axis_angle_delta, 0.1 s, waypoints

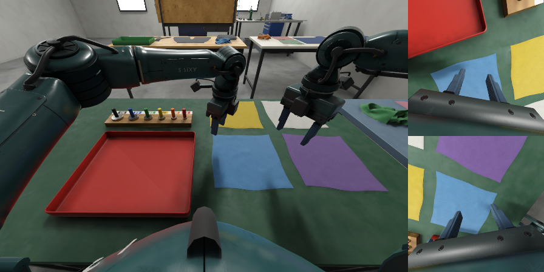R 416 -250 161, -1 0 -100, -85 -53 1, 65. L 498 -49 117, 9 5 -99, 86 -51 5, 48. Base. Head 0 43. Camera 112 0 431, 73 0 -68, 0 -100 0

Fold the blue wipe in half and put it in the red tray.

right position: 1.5 -1.5 -2.5; rotation: 0.01 0.00 -1.00 15.3; gripper: 5.8
left position: -2.0 -0.5 -1.0; rotation: -0.14 0.13 0.98 13.9
base: 0.0 0.0 0.0
head: -0.4 -0.1
